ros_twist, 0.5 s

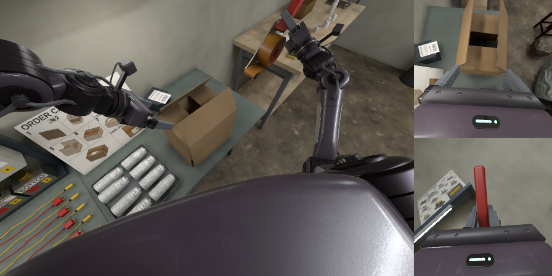R 632 -468 473, 92 18 34, 36 -71 -61, 22. L 444 38 347, 27 -52 -81, -89 -45 0, 108. Base. Head -17 60. Camera 117 -20 715, 47 -15 -87, -30 -95 0

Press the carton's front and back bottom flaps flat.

right_twist: {linear: {x: 0.097, y: 0.011, z: -0.251}, angular: {x: 0.37, y: 0.20, z: -0.02}}
right_gripper: {position: 0.000}
left_twist: {linear: {x: 0.062, y: -0.112, z: -0.067}, angular: {x: 0.00, y: 0.01, z: -0.03}}
left_gripper: {position: 0.108}
cmd_vel: {linear: {x: 0.000, y: 0.000}, angular: {z: 0.000}}
head: {pan: 0.00, tilt: 0.00}
